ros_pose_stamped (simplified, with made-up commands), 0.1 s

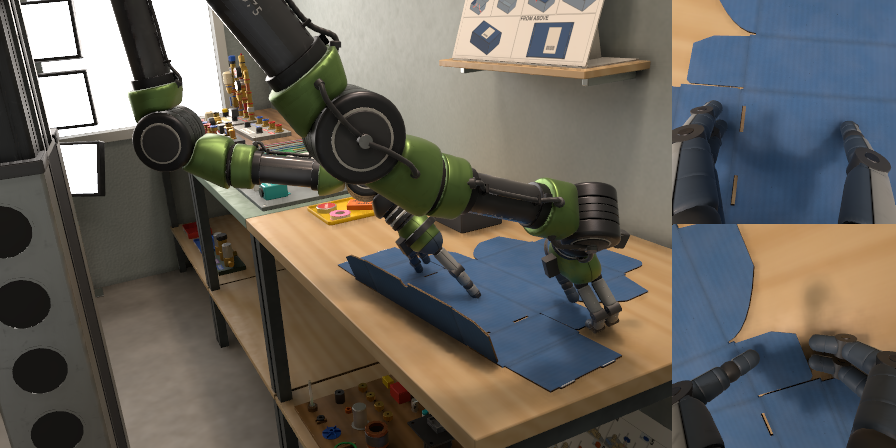R 664 -178 810, 33 9 -94, -11 -99 -13, 48, tips 0 -33 129, 12 32 130, -12 32 131. L 533 38 820, 50 13 -86, 19 -98 -4, 126, tips 0 74 146, 12 -74 147, -12 -72 147. Base. Camera 42 -903 1301, 28 90 -33, 94 -32 -9
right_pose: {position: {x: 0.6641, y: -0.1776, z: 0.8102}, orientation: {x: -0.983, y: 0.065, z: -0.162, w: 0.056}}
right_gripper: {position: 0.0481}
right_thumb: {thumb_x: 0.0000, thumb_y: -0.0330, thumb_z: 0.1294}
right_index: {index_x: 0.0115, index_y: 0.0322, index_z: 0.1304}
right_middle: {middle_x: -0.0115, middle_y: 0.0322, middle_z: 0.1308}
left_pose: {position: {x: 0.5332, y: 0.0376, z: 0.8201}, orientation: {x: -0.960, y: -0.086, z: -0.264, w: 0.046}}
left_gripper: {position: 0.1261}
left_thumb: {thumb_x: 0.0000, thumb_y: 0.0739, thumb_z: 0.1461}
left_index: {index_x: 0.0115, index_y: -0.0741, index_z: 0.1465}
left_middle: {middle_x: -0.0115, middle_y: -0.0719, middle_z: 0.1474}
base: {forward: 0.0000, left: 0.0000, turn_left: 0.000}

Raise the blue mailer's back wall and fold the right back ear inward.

right_pose: {position: {x: 0.6636, y: -0.1701, z: 0.8074}, orientation: {x: -0.983, y: 0.065, z: -0.161, w: 0.056}}
right_gripper: {position: 0.0482}
right_thumb: {thumb_x: 0.0000, thumb_y: -0.0331, thumb_z: 0.1293}
right_index: {index_x: 0.0115, index_y: 0.0321, index_z: 0.1309}
right_middle: {middle_x: -0.0115, middle_y: 0.0322, middle_z: 0.1311}
left_pose: {position: {x: 0.5286, y: 0.0393, z: 0.8053}, orientation: {x: -0.961, y: -0.098, z: -0.256, w: 0.044}}
left_gripper: {position: 0.1144}
left_thumb: {thumb_x: 0.0000, thumb_y: 0.0718, thumb_z: 0.1475}
left_middle: {middle_x: -0.0115, middle_y: -0.0589, middle_z: 0.1514}
base: {forward: -0.0001, left: -0.0001, turn_left: -0.001}
